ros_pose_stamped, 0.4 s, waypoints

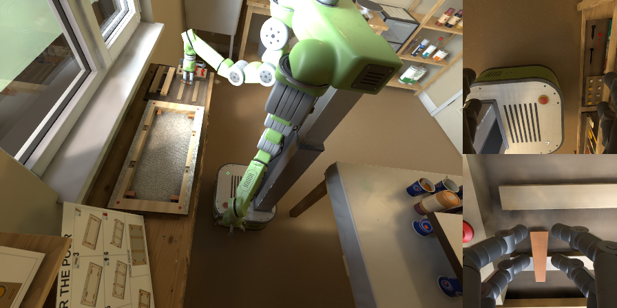R 471 -414 816, 5 1 -100, -1 100 0, 24, tips 18 -20 146, 18 20 147, -18 20 147, -18 -19 147. L 148 348 572, 0 0 -100, 99 -11 0, 126, tips 18 74 147, 18 -74 147, -18 -74 147, -18 74 147. Base. Camera 276 654 1636, -9 -57 -82, -99 -5 14
right_pose: {position: {x: 0.4711, y: -0.4137, z: 0.8161}, orientation: {x: -0.006, y: 1.000, z: 0.002, w: 0.026}}
right_gripper: {position: 0.0235}
right_thumb: {thumb_x: 0.0184, thumb_y: -0.0196, thumb_z: 0.1462}
right_index: {index_x: 0.0184, index_y: 0.0199, index_z: 0.1469}
right_middle: {middle_x: -0.0184, middle_y: 0.0200, middle_z: 0.1467}
right_ring: {ring_x: -0.0184, ring_y: -0.0192, ring_z: 0.1470}
left_pose: {position: {x: 0.1477, y: 0.3481, z: 0.5722}, orientation: {x: -0.746, y: -0.666, z: 0.000, w: 0.001}}
left_gripper: {position: 0.1261}
left_thumb: {thumb_x: 0.0184, thumb_y: 0.0740, thumb_z: 0.1466}
left_index: {index_x: 0.0184, index_y: -0.0741, index_z: 0.1465}
left_middle: {middle_x: -0.0184, middle_y: -0.0741, middle_z: 0.1465}
left_ring: {ring_x: -0.0184, ring_y: 0.0741, ring_z: 0.1465}
base: {forward: 0.0000, left: 0.0000, turn_left: 0.000}

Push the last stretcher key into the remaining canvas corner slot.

right_pose: {position: {x: 0.4719, y: -0.4142, z: 0.8112}, orientation: {x: -0.006, y: 1.000, z: 0.002, w: 0.027}}
right_gripper: {position: 0.0154}
right_thumb: {thumb_x: 0.0184, thumb_y: -0.0157, thumb_z: 0.1472}
right_index: {index_x: 0.0184, index_y: 0.0139, index_z: 0.1469}
right_middle: {middle_x: -0.0184, middle_y: 0.0150, middle_z: 0.1467}
right_ring: {ring_x: -0.0184, ring_y: -0.0130, ring_z: 0.1468}
left_pose: {position: {x: 0.1480, y: 0.3481, z: 0.5721}, orientation: {x: -0.746, y: -0.666, z: 0.000, w: 0.000}}
base: {forward: 0.0000, left: -0.0003, turn_left: 0.000}
